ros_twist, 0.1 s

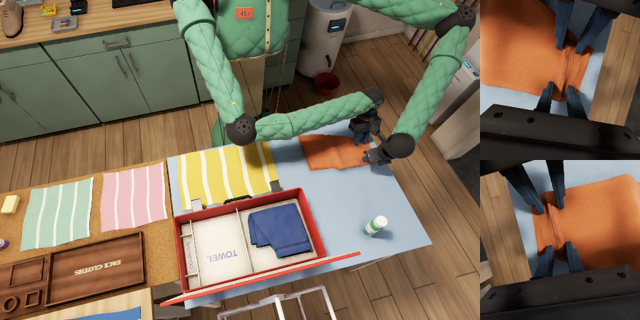R 612 353 839, 31 0 -95, 0 -100 0, 24. L 695 353 839, -31 0 -95, 0 100 0, 25. Base. Camera 1119 -261 1836, -48 9 -87, 23 97 -3

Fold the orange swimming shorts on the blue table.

right_twist: {linear: {x: -0.005, y: 0.020, z: 0.007}, angular: {x: -0.02, y: 0.00, z: 0.01}}
right_gripper: {position: 0.031}
left_twist: {linear: {x: -0.002, y: 0.021, z: 0.000}, angular: {x: -0.03, y: 0.03, z: 0.00}}
left_gripper: {position: 0.031}
cmd_vel: {linear: {x: 0.000, y: 0.000}, angular: {z: 0.00}}
